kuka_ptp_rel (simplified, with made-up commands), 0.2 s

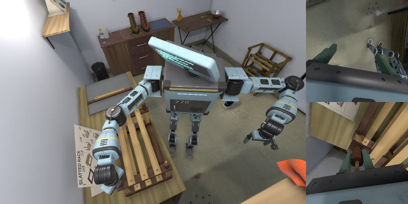R joints 107 35 -82 52 85 -97 128, 623 -361 260, 0 0 -100, -93 36 0, 29. L joints 116 101 -116 134 -103 80 -145, 261 435 136, 0 0 -100, 0 -100 0, 110. Torso joints 482. Base. Camera 723 -89 1084, -62 -16 -77, -14 99 -9

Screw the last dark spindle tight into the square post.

R: PTP_REL {A1 -0.01, A2 -0.04, A3 0.02, A4 -0.13, A5 0.00, A6 -0.04, A7 -0.03}
R: GRIP(41.9)
